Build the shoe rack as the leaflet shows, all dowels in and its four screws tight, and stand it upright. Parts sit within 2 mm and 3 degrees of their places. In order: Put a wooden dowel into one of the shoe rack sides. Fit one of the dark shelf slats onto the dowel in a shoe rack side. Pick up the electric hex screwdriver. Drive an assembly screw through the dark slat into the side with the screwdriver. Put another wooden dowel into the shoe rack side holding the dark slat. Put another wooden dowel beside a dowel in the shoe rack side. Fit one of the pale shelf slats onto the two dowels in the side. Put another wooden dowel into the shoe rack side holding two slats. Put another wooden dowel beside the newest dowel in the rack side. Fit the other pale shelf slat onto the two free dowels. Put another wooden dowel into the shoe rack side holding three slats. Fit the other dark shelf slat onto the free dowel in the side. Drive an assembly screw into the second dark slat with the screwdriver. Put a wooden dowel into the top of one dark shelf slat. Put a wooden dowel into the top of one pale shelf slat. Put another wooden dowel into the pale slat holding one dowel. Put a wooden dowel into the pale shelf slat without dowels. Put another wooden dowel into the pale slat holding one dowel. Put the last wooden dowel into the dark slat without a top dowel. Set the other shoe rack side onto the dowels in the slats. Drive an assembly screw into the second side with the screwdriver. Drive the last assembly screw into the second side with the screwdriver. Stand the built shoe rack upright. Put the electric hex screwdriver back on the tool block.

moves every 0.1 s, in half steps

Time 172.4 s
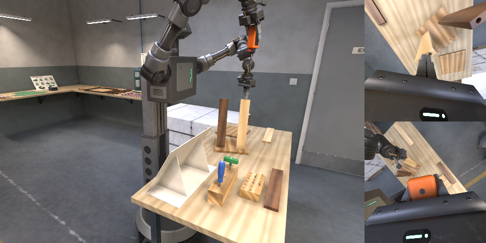C517 R591476521536590524555500417042e506439496 L606563581501600500454501589000e606473639

L502498495
L501492497
L499484498498500501500
L499478503
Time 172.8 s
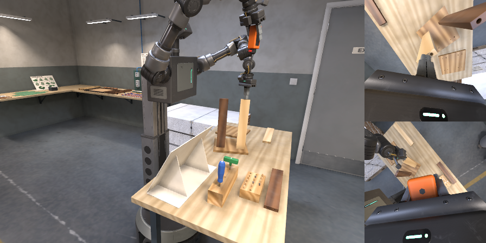C517 R592477520536590524555500417042e506439496 L606562580501600499455501589000e606473639

L497478503
L497480503500498500500
L498486501
L500490500
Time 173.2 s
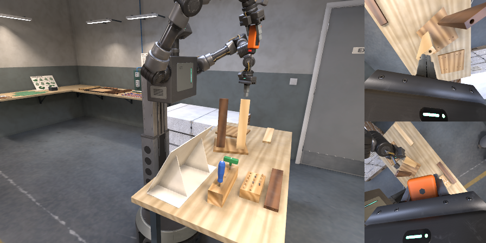C517 R592477520536590524555500417042e506439496 L606558581501600499454501589000e605471640

hold
hold
L498500501
hold
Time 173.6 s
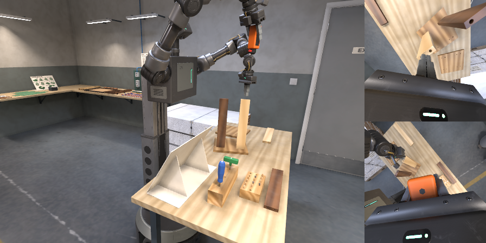C517 R592477520536590524555500417042e506439496 L606558580501600499454501589000e605470640

hold
B500500497
B500500488
B500500474
